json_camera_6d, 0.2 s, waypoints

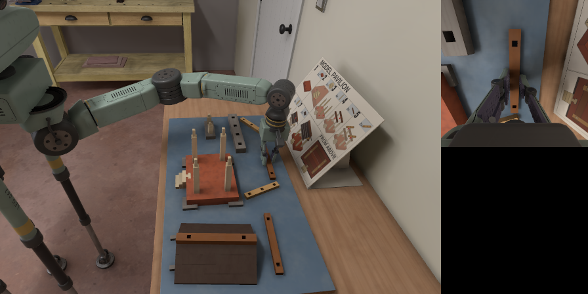R 164 37 944, -4 76 65, 100 -1 7, 17. Base. Camera 670, 3 -76 -65
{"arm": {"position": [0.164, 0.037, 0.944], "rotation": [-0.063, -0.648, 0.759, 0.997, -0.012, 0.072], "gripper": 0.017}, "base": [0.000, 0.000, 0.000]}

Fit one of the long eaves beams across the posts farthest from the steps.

{"arm": {"position": [0.163, 0.027, 0.933], "rotation": [-0.063, -0.648, 0.759, 0.997, -0.012, 0.072], "gripper": 0.000}, "base": [0.000, 0.000, 0.000]}
